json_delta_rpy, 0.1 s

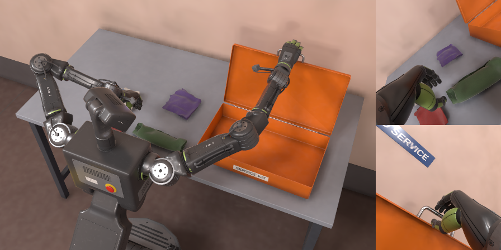R 745 -470 407, 82 -1 -57, 57 -2 82, 24, tips 15 28 124, 21 67 125, 4 68 126, -13 68 121, -28 70 110. L 378 107 161, 0 -7 -100, -99 11 0, 36, tips 15 -22 124, 21 -73 126, 4 -72 125, -13 -73 121, -27 -75 109. Base. Camera -754 -702 1562, 61 29 -74, 41 -91 -2

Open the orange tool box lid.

{"right": {"position": {"x": -2.0, "y": 0.2, "z": 1.7}, "grip": 0.35}}
